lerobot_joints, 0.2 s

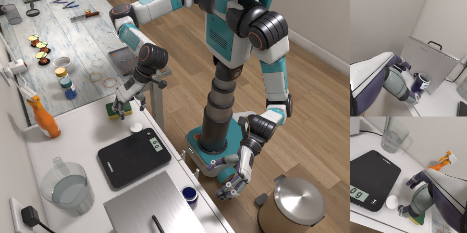R joints 84 10 -83 101 43 -98 89, 525 95 104, 0 0 -100, 100 -8 0, 60, tips 15 10 122, 24 85 123, 6 85 123, -9 31 78, -18 32 71. L joints -14 14 40 132 25 -47 69, 426 459 94, 87 -24 -43, -33 -93 -13, 74, tips 15 -3 122, 21 -92 122, 4 -92 123, -12 -93 120, -28 -92 103. Torso joints 347. Camera 704 688 782, -34 -55 -76, -86 52 0
{"right_j1.pos": 84.2, "right_j2.pos": 10.1, "right_j3.pos": -82.6, "right_j4.pos": 100.7, "right_j5.pos": 42.8, "right_j6.pos": -98.0, "right_j7.pos": 88.9, "right_grip.pos": 64, "right_thumb_x.pos": 15.3, "right_thumb_y.pos": 10.2, "right_thumb_z.pos": 122.0, "right_index_x.pos": 23.8, "right_index_y.pos": 84.8, "right_index_z.pos": 123.2, "right_middle_x.pos": 6.4, "right_middle_y.pos": 85.0, "right_middle_z.pos": 122.7, "right_ring_x.pos": -8.8, "right_ring_y.pos": 31.2, "right_ring_z.pos": 78.5, "right_little_x.pos": -18.5, "right_little_y.pos": 32.2, "right_little_z.pos": 70.5, "left_j1.pos": -14.5, "left_j2.pos": 13.8, "left_j3.pos": 39.9, "left_j4.pos": 132.1, "left_j5.pos": 25.2, "left_j6.pos": -47.2, "left_j7.pos": 69.3, "left_grip.pos": 79, "left_thumb_x.pos": 15.1, "left_thumb_y.pos": -2.8, "left_thumb_z.pos": 121.9, "left_index_x.pos": 20.9, "left_index_y.pos": -91.6, "left_index_z.pos": 122.0, "left_middle_x.pos": 4.1, "left_middle_y.pos": -91.6, "left_middle_z.pos": 122.9, "left_ring_x.pos": -12.4, "left_ring_y.pos": -92.6, "left_ring_z.pos": 119.6, "left_little_x.pos": -28.3, "left_little_y.pos": -92.5, "left_little_z.pos": 103.0, "t1.pos": 347.2}

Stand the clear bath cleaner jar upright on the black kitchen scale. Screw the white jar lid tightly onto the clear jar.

{"right_j1.pos": 82.2, "right_j2.pos": 9.8, "right_j3.pos": -84.4, "right_j4.pos": 100.3, "right_j5.pos": 40.7, "right_j6.pos": -96.6, "right_j7.pos": 90.0, "right_grip.pos": 65, "right_thumb_x.pos": 15.3, "right_thumb_y.pos": 9.2, "right_thumb_z.pos": 122.1, "right_index_x.pos": 23.8, "right_index_y.pos": 84.9, "right_index_z.pos": 123.3, "right_middle_x.pos": 6.5, "right_middle_y.pos": 85.0, "right_middle_z.pos": 122.9, "right_ring_x.pos": -8.8, "right_ring_y.pos": 31.2, "right_ring_z.pos": 77.7, "right_little_x.pos": -18.2, "right_little_y.pos": 32.6, "right_little_z.pos": 71.1, "left_j1.pos": -11.8, "left_j2.pos": 7.6, "left_j3.pos": 36.0, "left_j4.pos": 129.1, "left_j5.pos": 14.3, "left_j6.pos": -41.4, "left_j7.pos": 78.4, "left_grip.pos": 79, "left_thumb_x.pos": 15.1, "left_thumb_y.pos": -3.2, "left_thumb_z.pos": 121.5, "left_index_x.pos": 20.9, "left_index_y.pos": -91.7, "left_index_z.pos": 122.0, "left_middle_x.pos": 4.1, "left_middle_y.pos": -91.8, "left_middle_z.pos": 123.0, "left_ring_x.pos": -12.4, "left_ring_y.pos": -92.4, "left_ring_z.pos": 119.6, "left_little_x.pos": -28.2, "left_little_y.pos": -92.5, "left_little_z.pos": 103.1, "t1.pos": 347.1}
